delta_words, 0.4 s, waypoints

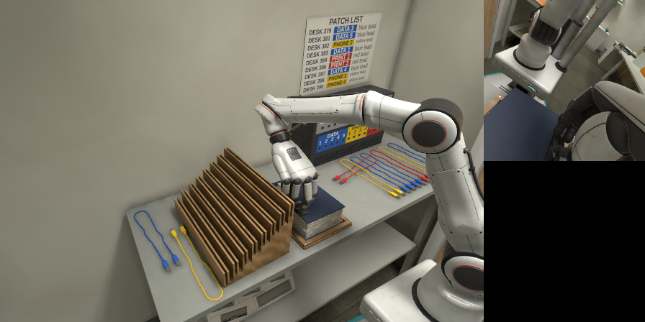R 170 580 695, 3 100 -3, 45 -3 -89, 13, tips 19 49 176, 33 83 177, 9 82 177, -14 59 85, -30 57 77. Base. Camera 705, -1 53 85, 100 1 0

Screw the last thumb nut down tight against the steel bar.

R down 2 near 1 tipaway 0 open 3t500499500i500501500m500501500r500500500l500500499 B500500500
